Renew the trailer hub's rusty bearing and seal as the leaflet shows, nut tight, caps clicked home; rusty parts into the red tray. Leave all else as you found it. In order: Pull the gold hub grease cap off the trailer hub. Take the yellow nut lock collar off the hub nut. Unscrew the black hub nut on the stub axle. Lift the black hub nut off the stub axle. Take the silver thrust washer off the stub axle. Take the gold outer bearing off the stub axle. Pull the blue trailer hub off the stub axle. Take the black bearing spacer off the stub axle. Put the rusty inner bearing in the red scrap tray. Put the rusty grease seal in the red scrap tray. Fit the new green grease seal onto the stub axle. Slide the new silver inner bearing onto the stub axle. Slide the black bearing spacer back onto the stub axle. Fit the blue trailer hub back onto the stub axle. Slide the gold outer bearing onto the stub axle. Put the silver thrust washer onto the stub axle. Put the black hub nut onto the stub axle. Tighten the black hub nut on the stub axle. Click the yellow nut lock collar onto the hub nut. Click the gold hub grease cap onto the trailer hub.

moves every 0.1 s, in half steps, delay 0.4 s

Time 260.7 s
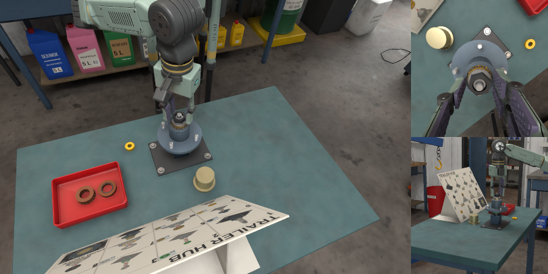C554 R492617351500600500404500527041e432587411

R500500500500380500500e501494502
R500500500500380500500e502498499
R500500500500378500500e501496502
R500500500500378500500
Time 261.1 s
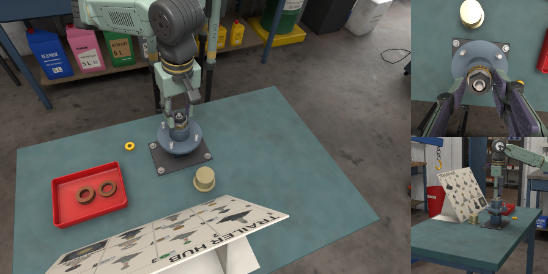C554 R492617351500600500417500444041e432588410

R500500500500380500500e500498500
R500502500500380500500
R500500500498378501500e500490504
R502500499500380500500
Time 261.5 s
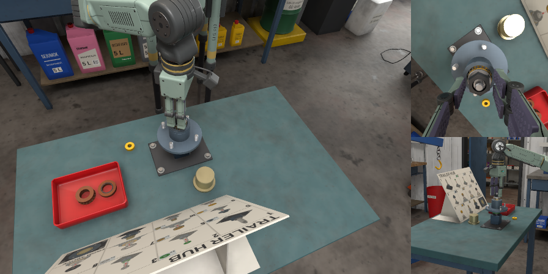C554 R492617351500600500490500401041e432587411

R500498500501380502500e503496501
R500500500500378500500e500502500
R498500501500378500500e497492508
R500500500500388500477e499498503
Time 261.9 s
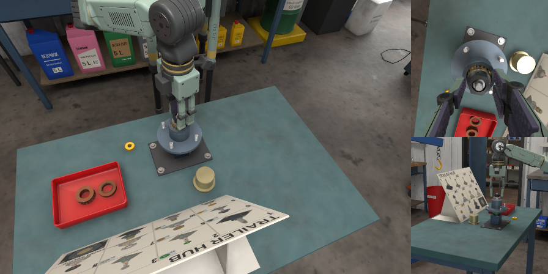C554 R493617351500600500562500421041e432588410

R500500500500428500500
hold
hold
R500500500500500500500
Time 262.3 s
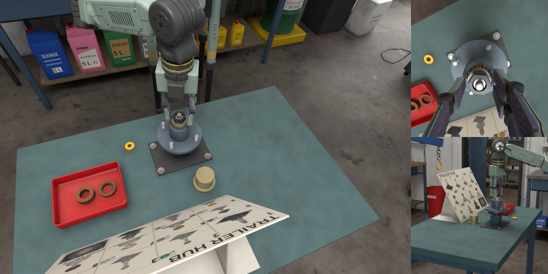C554 R492617351500600500600500496041e432587411

hold
hold
hold
hold
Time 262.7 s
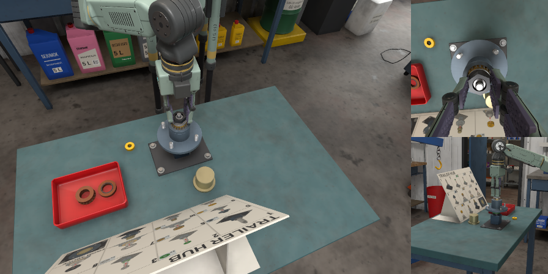C554 R492617351500600500596500528031e432588410

hold
R500500500500548500500
R500500500500598500500
R500500500500620500500
R500500500500618500500e504458522
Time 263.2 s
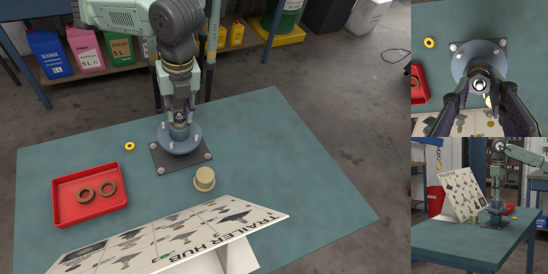C554 R493617351500600500596500528029e432588410

R500500500500620500500
R500500500500620500500e504482509
R500500500500620500500e500500500
R500500500500622500500e499504498
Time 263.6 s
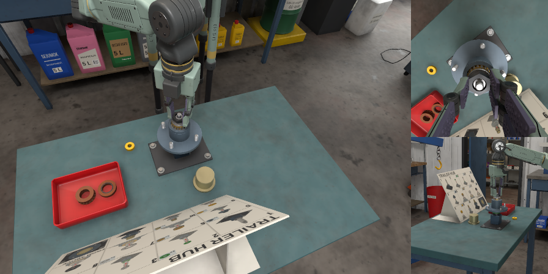C554 R492617351500600500593500463029e433583413

R500500500500622500500e498506496
R502500499500624500500e501498502
R502500499500620500500e500500500
R502500499500618500500e501496502
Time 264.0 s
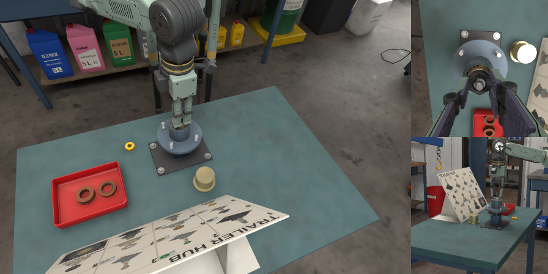C554 R492617351500600500532500405029e433579415

R502500499500622500500e499504498
R502500499500622500500e500502500
R502500499500622500500e500502500
R502500499500620500500e500496504
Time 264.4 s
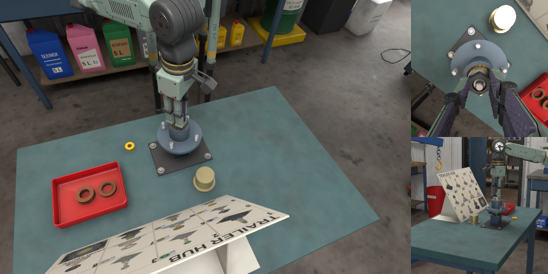C554 R492617351500600500457500409029e433579415

R500500500500620500500e499498503
R500500500500622500500e497504499
R500500500500622500500e500500500
R500500500500622500500e499504498
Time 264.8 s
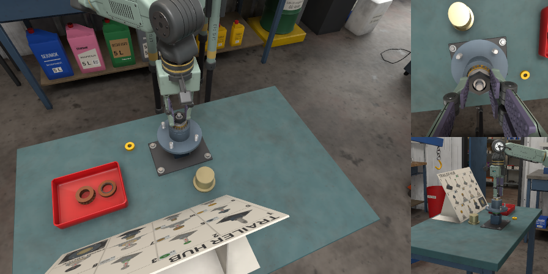C554 R492617351500600500403500475029e433579415

R500500500500620500500e500500500
R500500500500620500500e499504498
R500500500500622500500
R500500500500614500512e506476513
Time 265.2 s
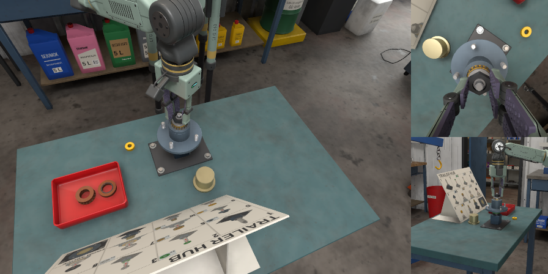C554 R493617351500600500425500566029e433579415

R500500500500570500500
R499500498500528500500
hold
R500500500500492500500
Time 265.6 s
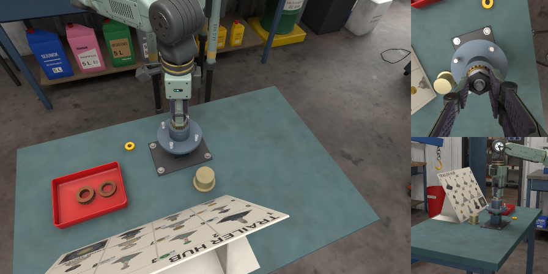C554 R493617351500600500502500600029e434578416

R501500502500452500500
R500500500500408500500
R500502500500384500500
R500502500500376500500
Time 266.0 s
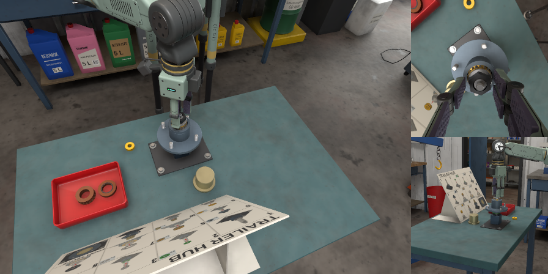C554 R493617351500600500524500597041e434576417

R500500500498378501500
R500500500498380501500
R500500500501378502500e499520489
R500500500501376502500e501510493
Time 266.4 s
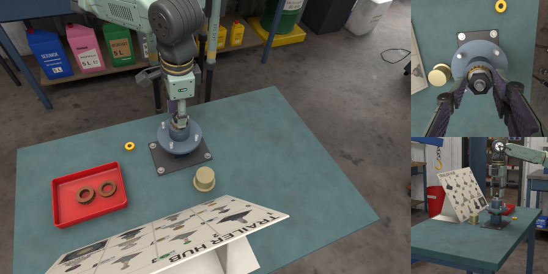C554 R493617351501600500460500591041e433581414

R500500500500380500500e500498500
R500500500500378500500e500502500
R500500500500380500500e501504497
R500500500500378500500e500500500
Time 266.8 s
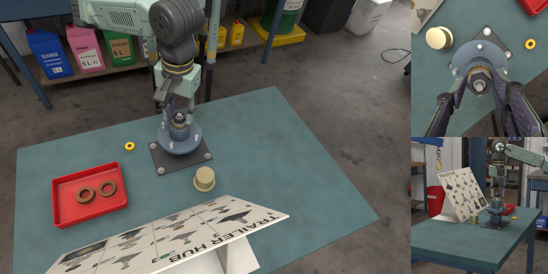C554 R492617351500600500404500528041e432587411

R500500500500378500500e500496500
R500500500500382500500e500498500
R500500500500378500500e502506495
R500500500500378500500e500500500
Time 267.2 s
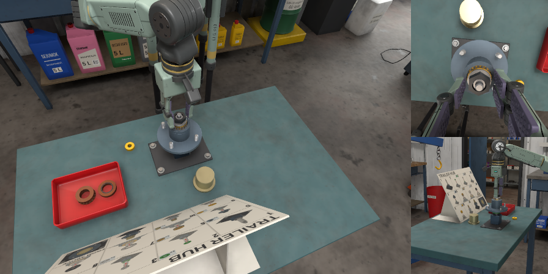C554 R492617351500600500417500444041e432588411

R500500500500378500500e501504497
R500500500500380500500e501496502
R502502499500380500500
R500500500500378500500e501494502
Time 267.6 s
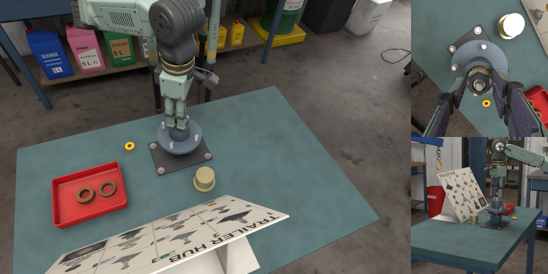C554 R492617351500600500489500401041e432588410

R500500500500380500500e500500500
R498498501500380500500e500490504
R500500500500380500500e502500499
R500500500500386500477
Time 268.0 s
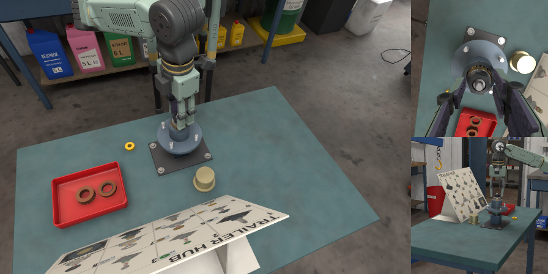C554 R493617351501600500570500428041e432588410

R500500500500428500500
hold
R500500500
hold
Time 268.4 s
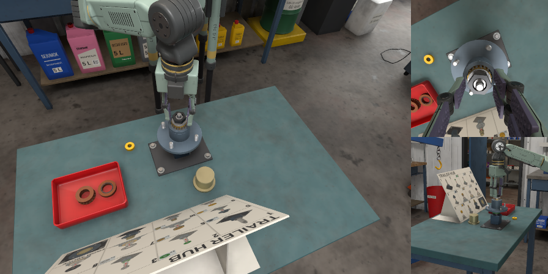C554 R492617351500600500600500496041e432587411

hold
hold
hold
R500500500500548500500
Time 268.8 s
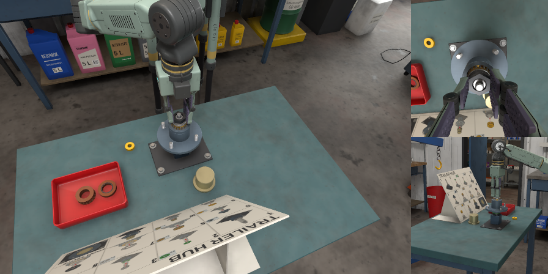C554 R492617351500600500596500528030e432590409

R500500500500596500500
R500500500500620500500
R500500500500620500500e503458521
R500500500500622500500
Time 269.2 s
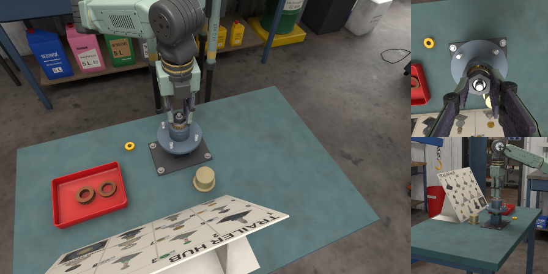C554 R492617351500600500597500525029e432590409

R500500500500622500500
R500500500500620500500e504484509
R500500500500620500500e503496501
R500500500500622500500e501502497
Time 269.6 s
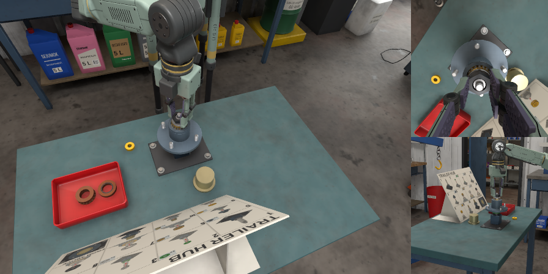C554 R492617351500600500583500444029e433584413

R500500500500622500500e500504496
R500500500500620500500e502498499
R502500499500620500500e502498499
R502500499500622500500e503496501
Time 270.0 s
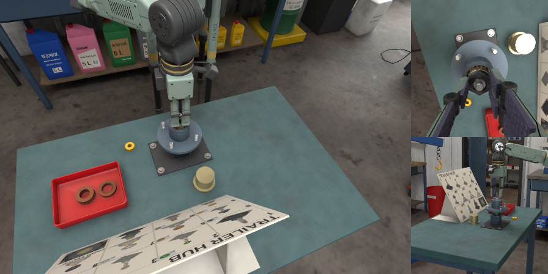C554 R492617351500600500510500401029e433579415

R500500500500622500500e499504498
R500500500500620500500e500500500
R500500500500622500500e498506496
R500500500500622500500e501496502
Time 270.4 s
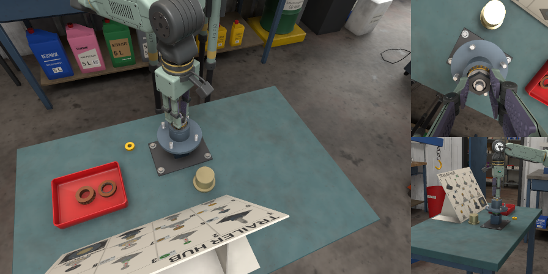C554 R492617351500600500430500429029e433579415

R500500500500620500500e500500500
R500500500500620500500e500500500
R500500500500622500500e500500500
R500500500500624500500e499504498
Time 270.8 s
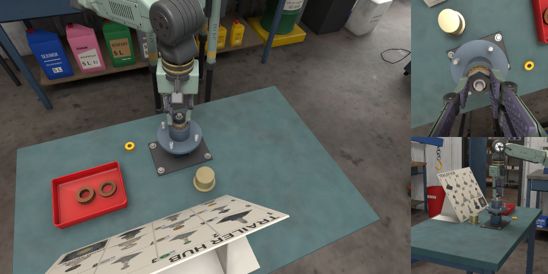C554 R492618351500600500400500507029e433579415

R500500500500624500500e501498502
R500500500500622500500e500500500
R500500500500612500512e499496503
R500500500500574500500
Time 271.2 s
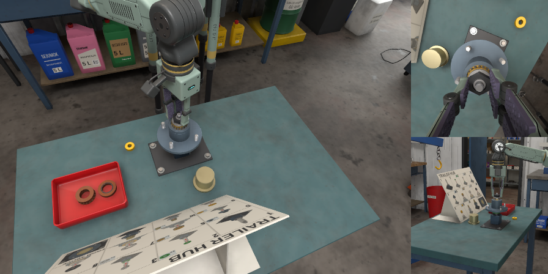C554 R493618351500600500441500580029e433579415

R500500500500530500500
hold
R500500500500492500500
R500500500500450500500
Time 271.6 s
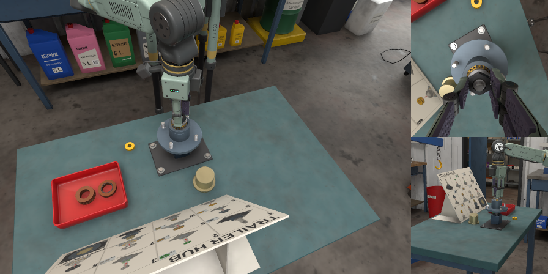C554 R493618351500600500519500598033e433579415

R500500500500406500500
R500502500500386500500
R500502500500378500500e496544478
R500500500500378500500
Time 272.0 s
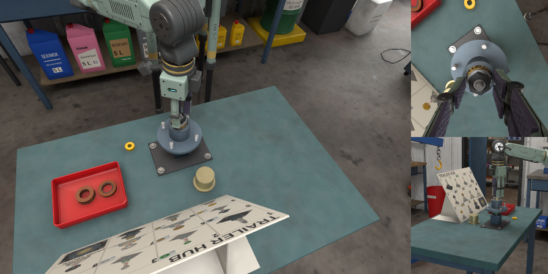C554 R493618351500600500518500598041e433578416

R500500500500380500500e500516491
R500500500500378500500
R500500500500380500500e501494502
R502500499500378500500
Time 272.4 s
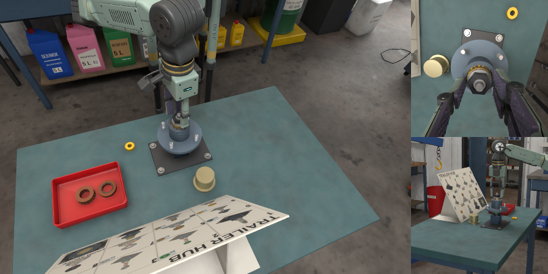C554 R493618351500600500449500586041e432585412

R500498500500380500500e501494502
R500500500500380500500e500498500
R500500500500380500500e500494504
R500500500500378500500e500500500
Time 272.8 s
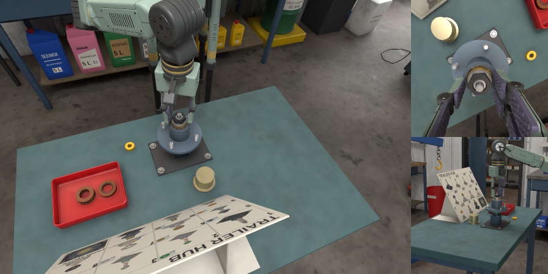C554 R492618351500600500400500506041e432588410

R500500500500378500500e499504498
R500500500500380500500e500500500
R500502500500380500500e500500500
R500500500500378500500e499496503
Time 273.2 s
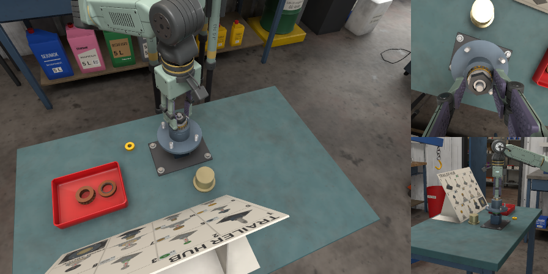C554 R493618351500600500431500428041e432587411

R500500500500378500500e500500500
R500500500500378500500e501496502
R500500500500380500500
R500498500500378500500e499498503
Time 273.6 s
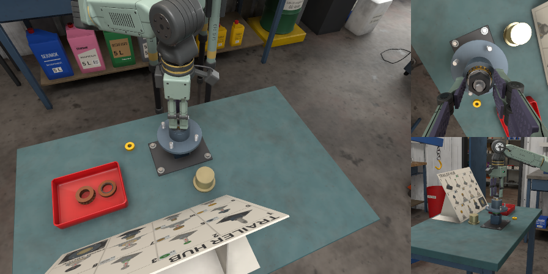C554 R492618351500600500510500401041e432588410

R500500500500380500500e500500500
R500500500500380500500e502490504
R500502500500388500477
R500500500500426500500
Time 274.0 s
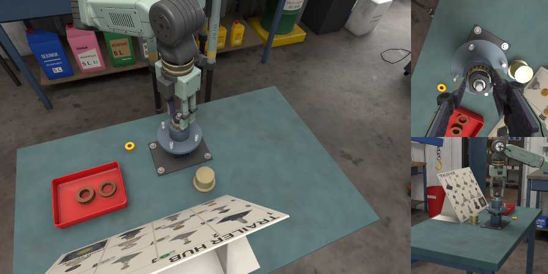C554 R492618351500600500577500436041e432588410

R500500500500472500500
hold
hold
hold
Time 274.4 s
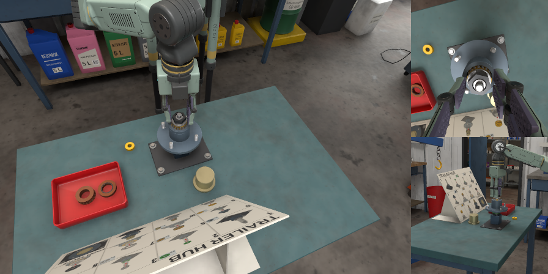C554 R492618351500600500597500523038e432588410

hold
hold
R500500500500548500500e501478511
R500500500500596500500
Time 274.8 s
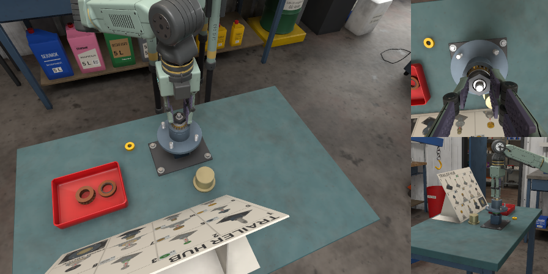C554 R492618351500600500596500528030e432589410

R500500500500620500500
R500500500500622500500
R500500500500622500500
R500500500500622500500e504482509
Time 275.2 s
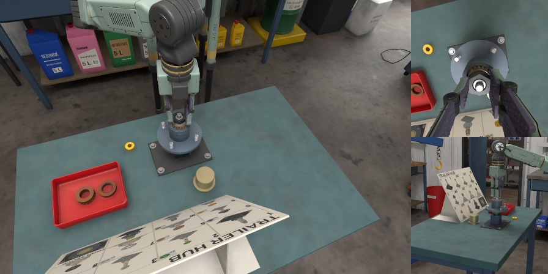C554 R492618351500600500600500506029e432587411

R500500500500620500500e503490505
R500500500500620500500e500500500
R500500500500622500500e499502498
R500500500500622500500e500502500
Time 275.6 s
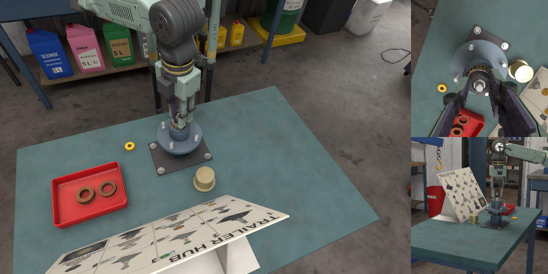C554 R492618351500600500569500427029e433580415

R500500500500620500500e501504497
R500500500500622500500e501498502
R500500500500622500500e500500500
R500500500500620500500e501496502
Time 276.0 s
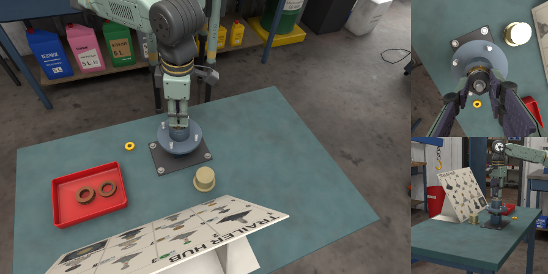C554 R492618351500600500489500401029e433579415

R500500500500620500500e499504498
R500500500500620500500e501494502
R500500500500620500500e500500500
R500500500500622500500e500500500
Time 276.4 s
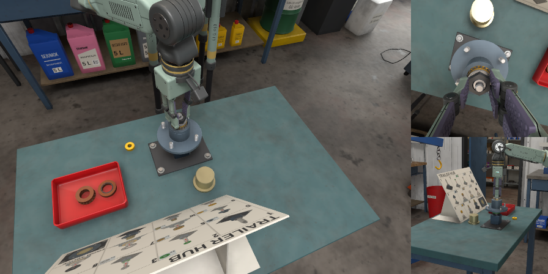C554 R492618351500600500417500445029e433579415

R500500500500622500500e499504498
R500500500500622500500e499504498
R500500500500622500500e500500500
R500500500500618500500e500498500
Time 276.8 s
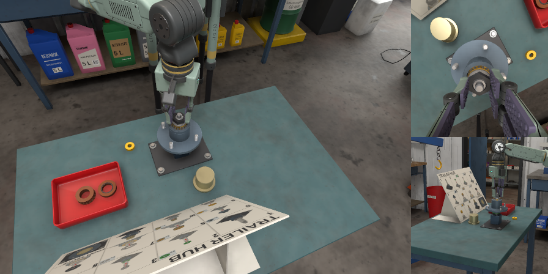C554 R492618351500600500404500528029e433579415

R500500500500620500500e501494502
R500500500500612500512
R500500500500574500500
hold
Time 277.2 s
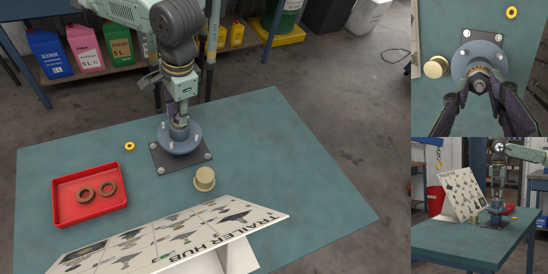C554 R492618351500600500451500587029e433579415

hold
R500500500500500500500
hold
R500500500500492500500
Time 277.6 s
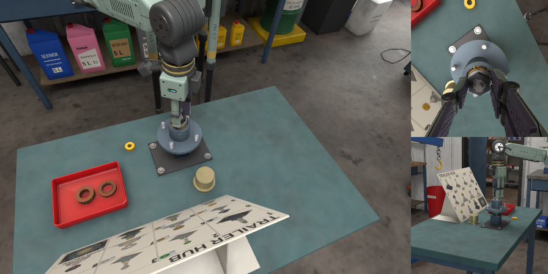C554 R493618351500600500524500597037e434576417

R500500500500452500500
R500500500500406500500
R500500500500384500500e491544477
R500500500500382500500
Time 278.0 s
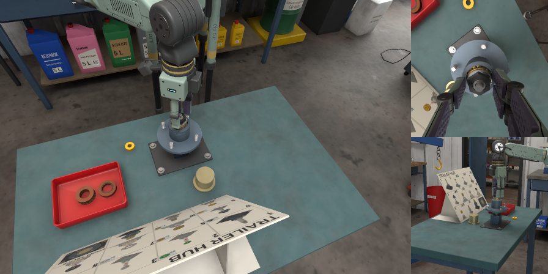C554 R493618351500600500524500597042e434576417

R502502499500378500500
R502500499500378500500
R500500500500378500500e499512494
R500500500500378500500
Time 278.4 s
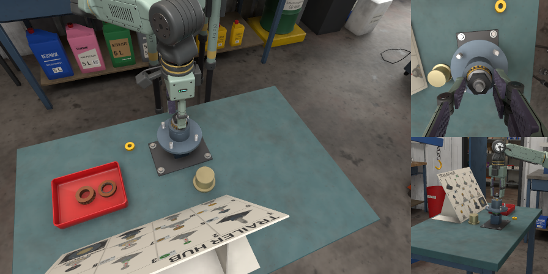C554 R492618351500600500460500592042e433581414

R500500500500378500500e500494504
R500502500500380500500
R498500501498378501500e499494503
R500500500500378500500e500500500
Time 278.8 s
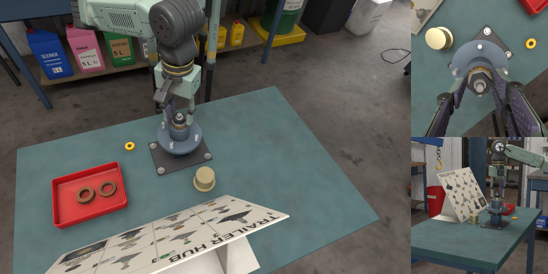C554 R492618351500600500404500528042e432588411

R500498500500380500500e502492504
R500500500500380500500e500500500
R500500500500378500500e499502498
R500500500500380500500e501502497
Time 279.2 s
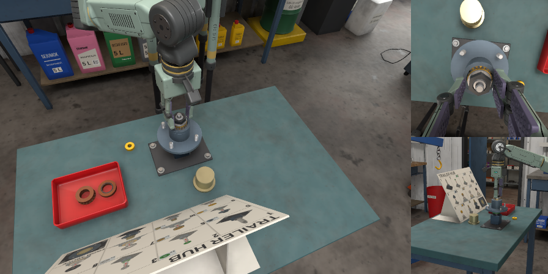C554 R493618351500600500412500453042e432588410

R500500500500378500500e501496502
R500500500500380500500e501498502
R500500500500380500500e500506496
R500500500500378500500e500500500
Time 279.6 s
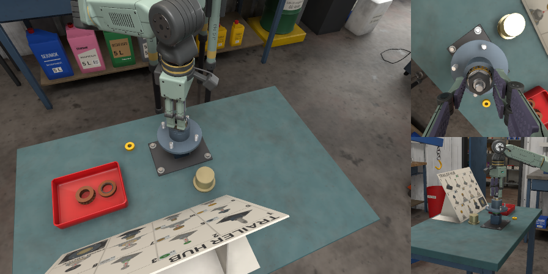C554 R492618351500600500478500402042e432588411

R500500500500378500500e498502501
R500500500500378500500e501494502
R500500500500378500500
R500500500500386500477
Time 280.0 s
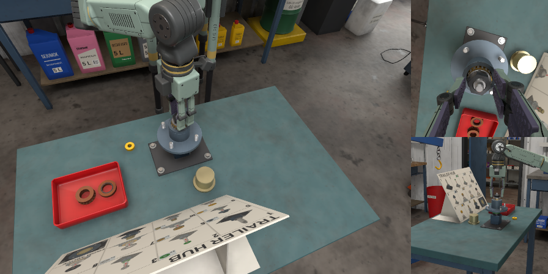C554 R492618351500600500569500427042e432588410

R500502500500426500500
hold
hold
hold
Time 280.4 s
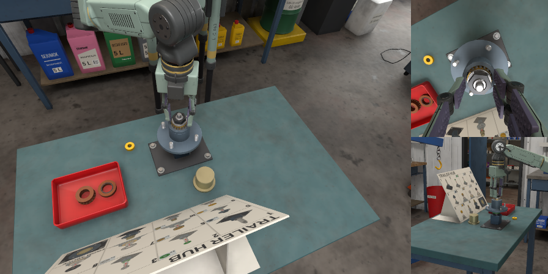C554 R492618351500600500600500506041e432588410

hold
hold
hold
R500500500500544500500e501480511
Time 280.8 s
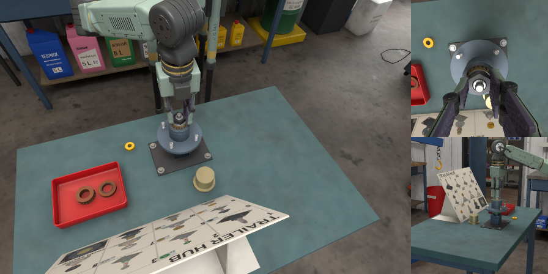C554 R492618351500600500596500528030e432591409

R500500500500586500500
R500500500500608500500
R500500500500608500500
R500500500500610500500
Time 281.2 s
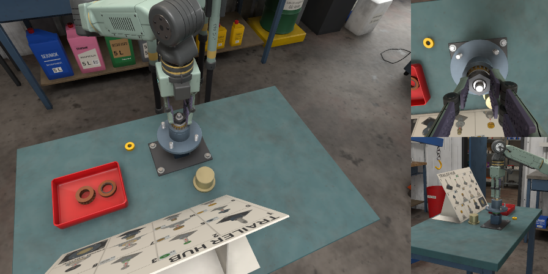C554 R492618351500600500597500526029e432591409

R500500500500610500500
R500500500500608500500
R500500500500610500500e503486505
R500500500500610500500
